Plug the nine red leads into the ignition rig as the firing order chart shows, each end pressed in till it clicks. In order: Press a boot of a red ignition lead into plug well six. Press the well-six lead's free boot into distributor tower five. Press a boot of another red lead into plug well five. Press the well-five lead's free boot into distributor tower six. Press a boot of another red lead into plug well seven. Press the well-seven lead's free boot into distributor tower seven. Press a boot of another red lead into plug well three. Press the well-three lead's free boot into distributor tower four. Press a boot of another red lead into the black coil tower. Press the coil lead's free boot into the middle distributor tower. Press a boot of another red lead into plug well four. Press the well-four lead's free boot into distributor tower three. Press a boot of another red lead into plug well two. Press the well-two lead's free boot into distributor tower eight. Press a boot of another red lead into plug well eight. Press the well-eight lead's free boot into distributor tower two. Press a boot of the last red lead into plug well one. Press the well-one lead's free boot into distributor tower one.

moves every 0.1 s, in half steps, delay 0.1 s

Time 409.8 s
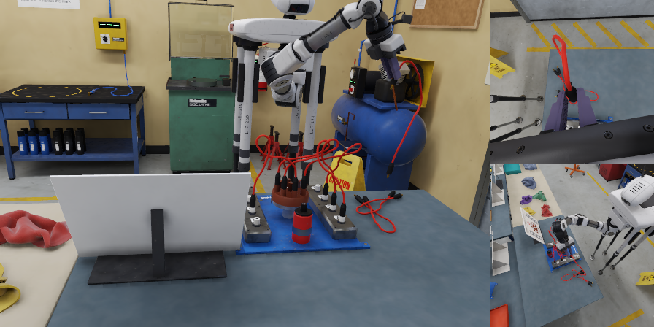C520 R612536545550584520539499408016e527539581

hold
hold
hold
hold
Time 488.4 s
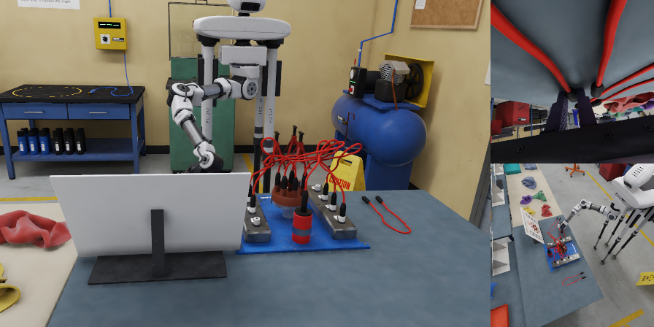C520 R432651552427568501498500400016e438573625

R502498502502502498500
R514472505501510490500
R530440504499518478500
R549426507496530466500
R563432508493538456500
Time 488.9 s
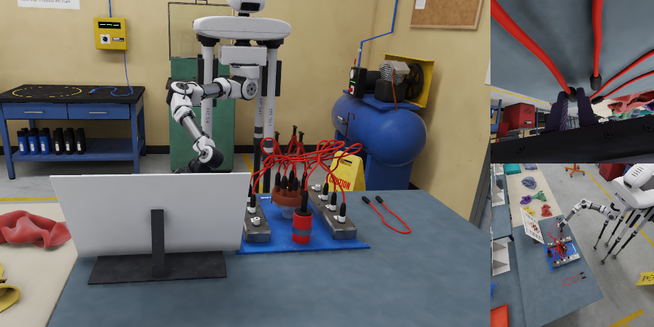C520 R435646553433574506491500400015e437570626

R569440507489544453500
R571442509485544453500e483484517
R575444509481544455500e478488524
R577444507479544455500e474498528
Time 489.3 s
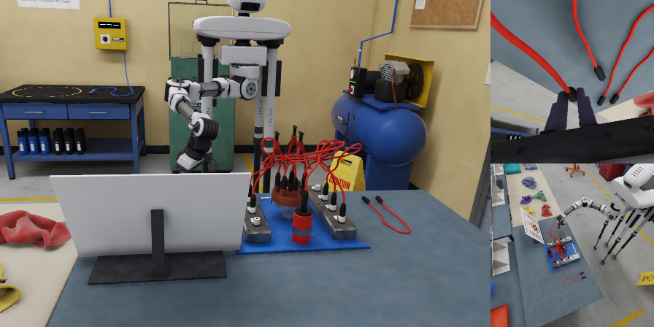C520 R449633555463592514463500407015e434567629

R583450507475544456500e470510532
R587454506471544460500e468516536
R595458506467542462500e468522538
R600462503466542464500
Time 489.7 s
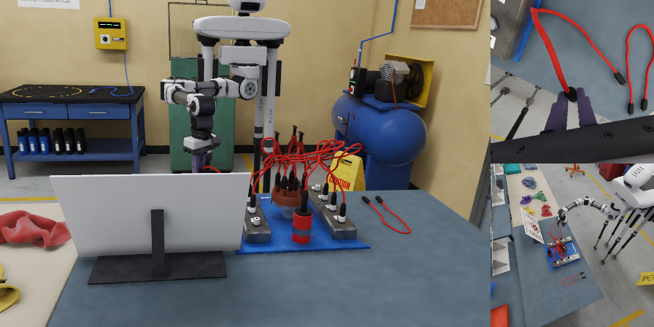C520 R468621557498600501433499426016e427569637

R610468503464544466500
R616476502462544468500e485534523
R614486500456542473500e491534517
R604494501454538475500e491540517
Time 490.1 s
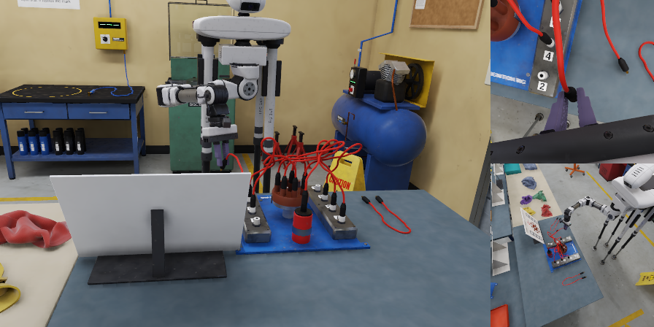C520 R488615557515596476415500447015e424574641

R574516505452530477500
R543536507455520481500
R518548507467510486500
R506548504484504493500
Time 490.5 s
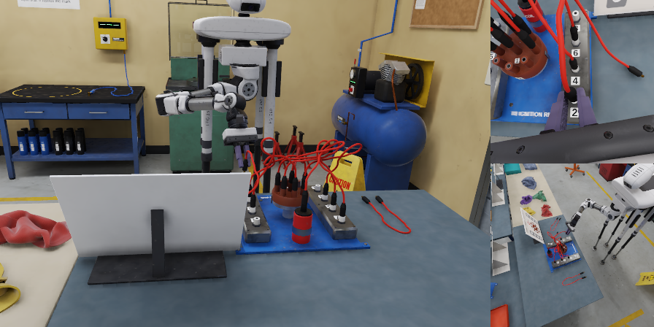C520 R503618558520580443406500467015e422586647

R500534500494502498500
R500514500498500500500
hold
hold
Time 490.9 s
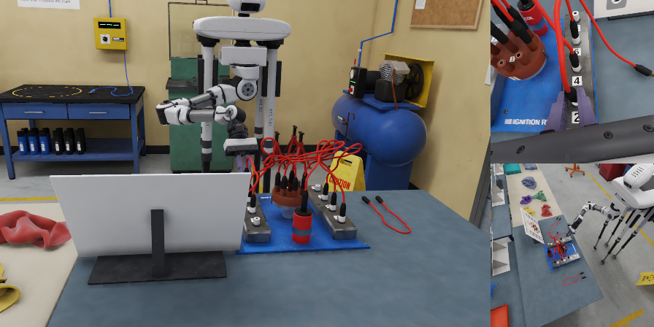C520 R504625558521574437405500469015e422594651

hold
hold
hold
hold
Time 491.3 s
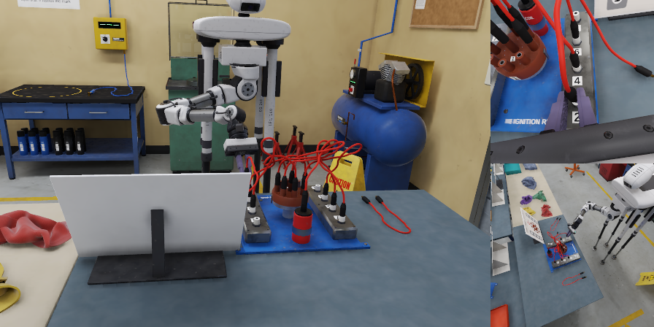C520 R504625558521574437405500469015e422594651

hold
hold
hold
hold
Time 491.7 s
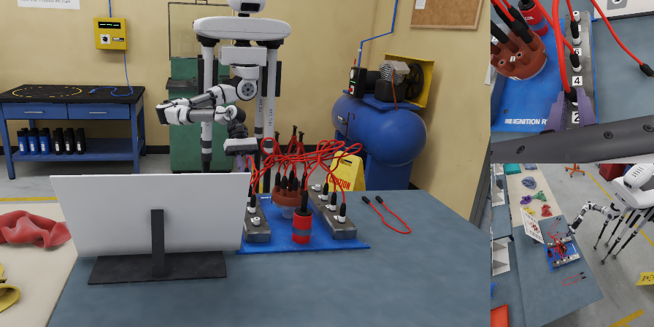C520 R504625558521575437405500469015e422594651

hold
hold
hold
hold
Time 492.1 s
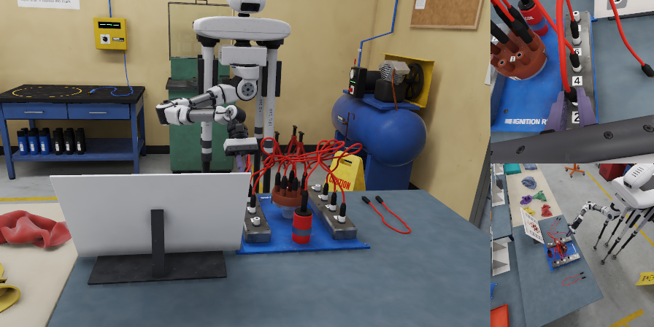C520 R504625558521574437405500469015e422594651

hold
hold
hold
hold
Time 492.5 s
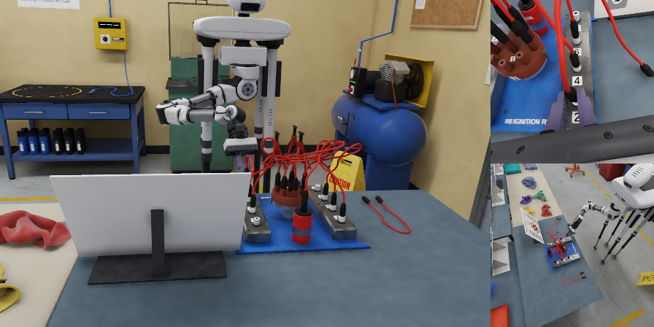C520 R504625558521575437405500469015e422594651

hold
hold
R498510502496500498500
R498522502494500498500e497518518
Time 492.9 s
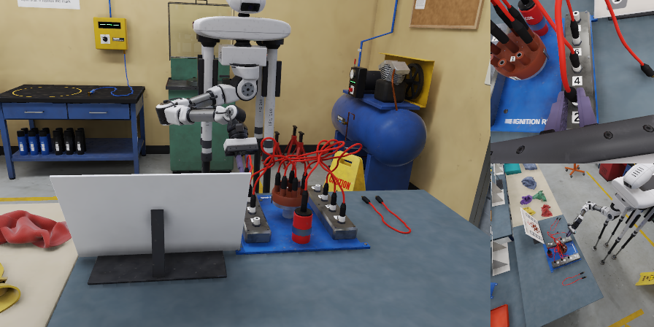C520 R504625558521575437405500469015e422594651

R498522502e499514514
R500518500e500508506
R500520500e500510504
R500524500
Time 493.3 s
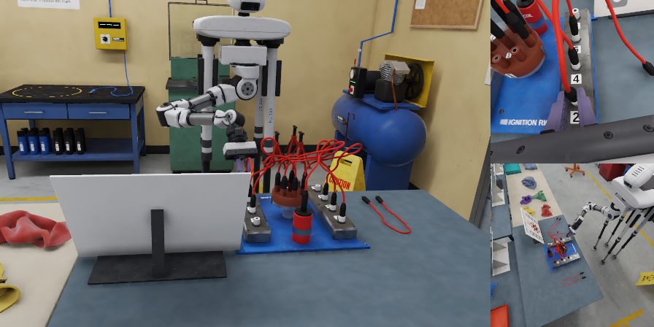C520 R504628558522573435405500469015e421597653

R500528498
R502532496
R502528496
R502520496
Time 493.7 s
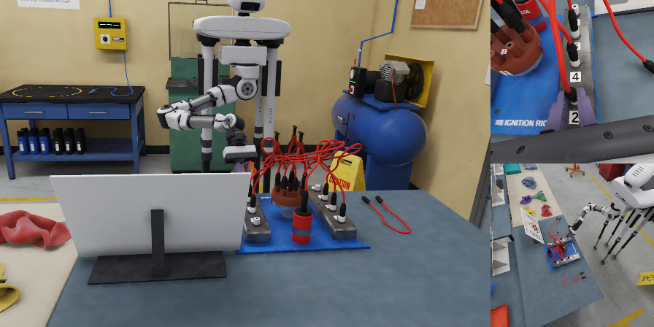C520 R504632558522572434405500469016e422600655

R500508498
R500498500
R500496502
hold
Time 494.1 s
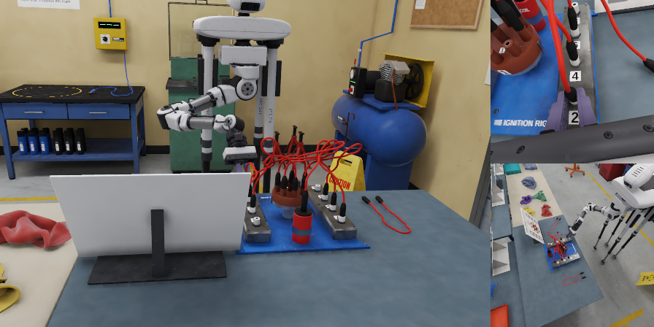C520 R504632558522572434405500469015e422600654

hold
R500496502500500500510
hold
hold
hold
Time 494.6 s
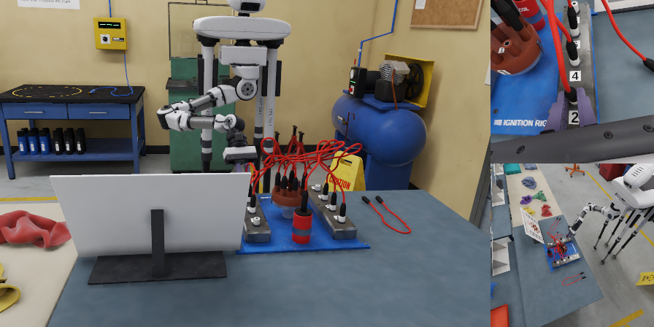C520 R504632558522573435405500469015e422599654

hold
hold
R497490510
R488470529502500502500
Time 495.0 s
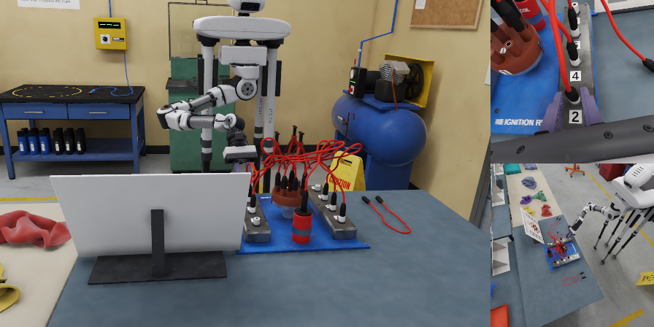C520 R504632559522573435405500469025e422599655

R481454541516494507500e478440505
R479448545539486515500e486396473
R474458526554476523500
R457478491554466527500
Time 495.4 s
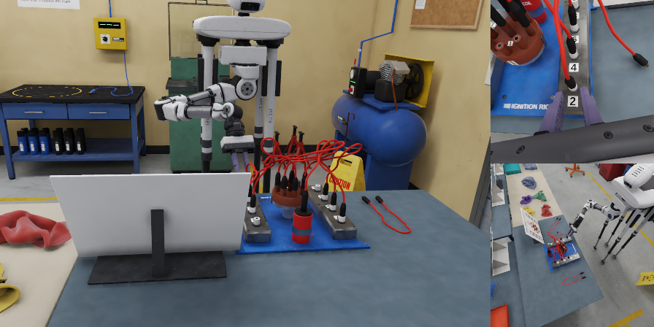C520 R500622567520584450407499463025e419582651

R443500456550456527506
R434516434544450527500
R431524422538448530500
R426528417530446532500
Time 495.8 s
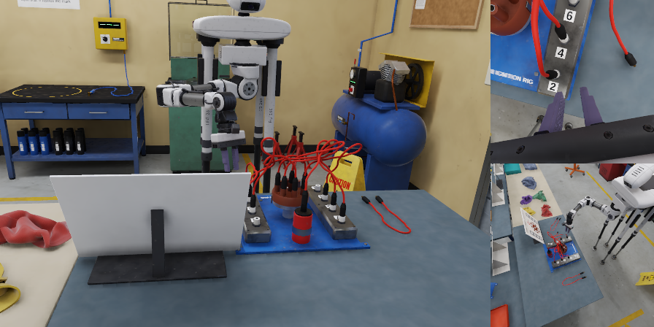C520 R490622559513598482421500439026e425573640

R422528415524444532500
R420530413520442533500e583480424
R427538421516442533500
R442552436510448531500
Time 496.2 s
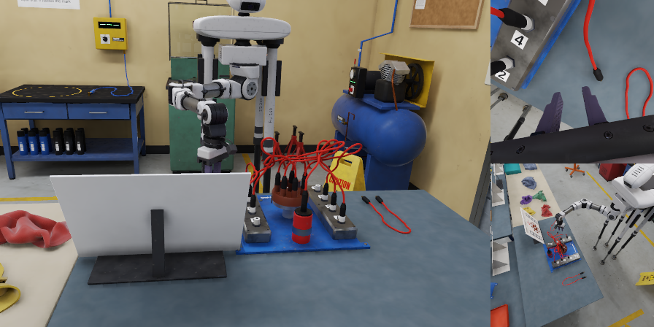C520 R475628542495600504451501413031e441569623

R463562460506460524500
R483562481501478514500
R494546494498490506500
R500524498
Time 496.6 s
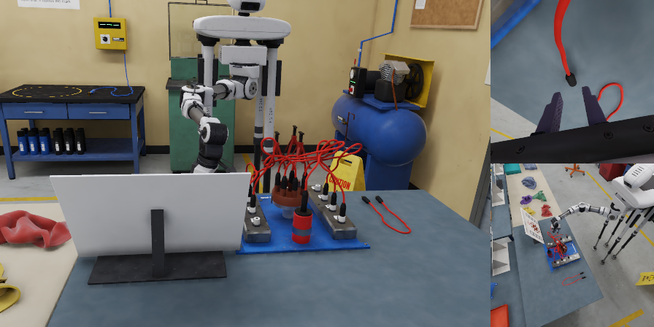C520 R466640533477597506478501402031e451573615

R500506500
hold
hold
R502522500500504500500
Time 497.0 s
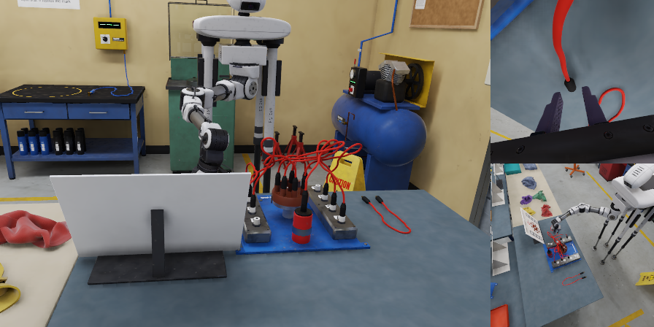C520 R466642533477597505479500402031e451574615

R502542502500506498500e504514500
R500544504e500518502
R496530502500502500468e500514502
R498516500
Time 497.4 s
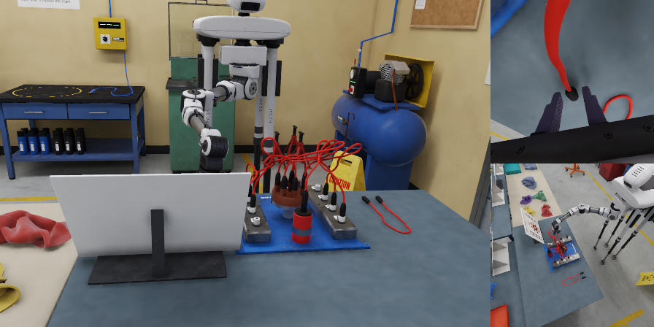C520 R467649533478597506476500403031e452577615

hold
hold
hold
hold
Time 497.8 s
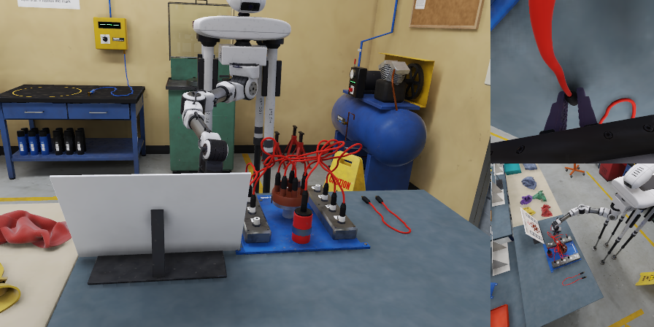C520 R466650533477597506476500403016e452578615

R500494502
R507462508498508494500
R515426517495520488500
R528400532493538482500e454456529
